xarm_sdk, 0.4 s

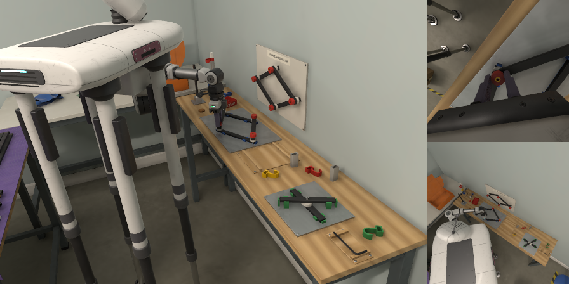R 530 -164 51, 0 -1 -100, 99 13 0, 28. Base. Camera -803 -767 723, 80 38 -47, 39 -92 -9
arm.set_servo_cartesian([529.7, -163.6, 51.2, -179.8, 0.3, 97.3])
arm.set_gripper_position(214)
base.move(0.0, 0.0, 0.0)

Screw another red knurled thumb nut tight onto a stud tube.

arm.set_servo_cartesian([529.7, -163.7, 50.4, -179.8, 0.3, 105.8])
arm.set_gripper_position(291)
base.move(-0.2, -0.1, 0.0)
